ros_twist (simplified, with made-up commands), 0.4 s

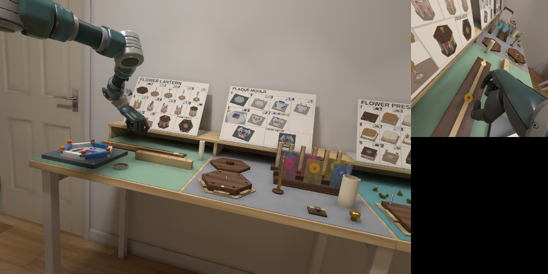R 641 -185 83, 21 2 -98, 1 -100 -2, 18, tips 17 24 106, 17 71 108, 6 43 74, -10 40 66, -21 39 59. Base. Camera -366 -767 334, 95 24 -20, 26 -96 10

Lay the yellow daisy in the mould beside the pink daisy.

twist: {linear: {x: 0.012, y: -0.010, z: -0.131}, angular: {x: -0.02, y: 0.02, z: -0.03}}
gripper: {position: 0.018}
thumb: {thumb_x: 0.000, thumb_y: 0.000, thumb_z: 0.000}
index: {index_x: 0.000, index_y: 0.000, index_z: 0.000}
middle: {middle_x: 0.000, middle_y: 0.000, middle_z: 0.000}
ring: {ring_x: 0.000, ring_y: 0.000, ring_z: 0.000}
little: {little_x: 0.000, little_y: 0.000, little_z: 0.000}
cmd_vel: {linear: {x: 0.000, y: 0.000}, angular: {z: 0.000}}
